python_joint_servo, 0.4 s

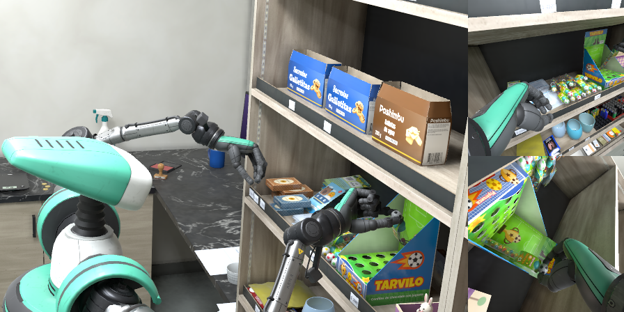R joints 71 61 -36 113 44 -41 -50, 601 -254 191, 94 -33 6, 32 94 8, 10, tips 15 29 124, 15 64 125, 7 45 63, -10 43 57, -22 42 52. L joints -9 109 42 113 117 -45 38, 472 196 124, 19 -55 -81, -95 10 -30, 5, tips 15 -37 125, 21 -57 125, 4 -57 125, -13 -57 122, -28 -60 109. Torso joints 308. Base. Camera -201 -1465 745, 33 89 -30, 94 -33 5
right.servo_j([1.246, 1.057, -0.624, 1.970, 0.760, -0.718, -0.880])
right.gripper.move(0.010)
right.move_thumb(0.015, 0.029, 0.124)
right.move_index(0.015, 0.064, 0.125)
right.move_middle(0.007, 0.045, 0.063)
right.move_ring(-0.010, 0.043, 0.057)
right.move_little(-0.022, 0.042, 0.052)
left.servo_j([-0.163, 1.896, 0.734, 1.978, 2.035, -0.785, 0.658])
left.gripper.move(0.005)
left.move_thumb(0.015, -0.037, 0.125)
left.move_index(0.021, -0.057, 0.125)
left.move_middle(0.004, -0.057, 0.125)
left.move_ring(-0.013, -0.057, 0.122)
left.move_little(-0.028, -0.060, 0.109)
torso.move(0.308)
base.move(0.000, 0.000, 0.000)

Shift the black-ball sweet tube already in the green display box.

right.servo_j([1.270, 1.024, -0.633, 1.958, 0.733, -0.771, -0.862])
right.gripper.move(0.000)
right.move_thumb(0.016, 0.037, 0.122)
right.move_index(0.016, 0.056, 0.123)
right.move_middle(0.007, 0.045, 0.064)
right.move_ring(-0.011, 0.043, 0.057)
right.move_little(-0.021, 0.042, 0.052)
left.servo_j([-0.164, 1.896, 0.734, 1.977, 2.035, -0.784, 0.656])
left.move_thumb(0.015, -0.037, 0.124)
left.move_little(-0.028, -0.059, 0.109)
